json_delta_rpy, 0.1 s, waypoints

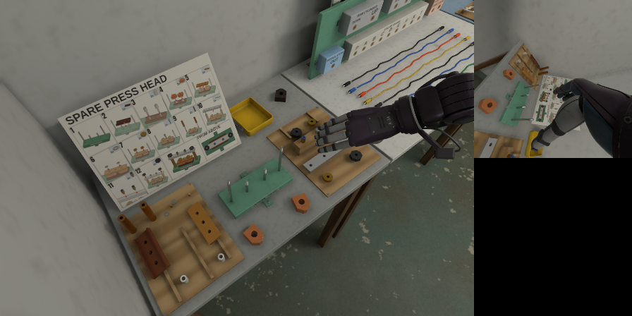R 503 -249 272, 46 -19 -87, 57 81 12, 81, tips 13 -10 103, 18 89 104, 3 90 105, -11 90 102, -24 88 86. Base. Camera 432 154 741, 39 -43 -81, -79 -61 -6

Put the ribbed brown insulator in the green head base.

{"arm": {"position": {"x": -20.2, "y": 2.6, "z": -12.2}, "rotation": {"roll": 4.5, "pitch": 8.9, "yaw": -3.0}, "thumb": {"thumb_x": -0.1, "thumb_y": 0.1, "thumb_z": 0.0}, "index": {"index_x": 0.0, "index_y": -0.1, "index_z": 0.0}, "middle": {"middle_x": 0.0, "middle_y": -0.1, "middle_z": 0.0}, "ring": {"ring_x": 0.0, "ring_y": -0.1, "ring_z": 0.0}, "little": {"little_x": 0.0, "little_y": -0.1, "little_z": 0.1}}}
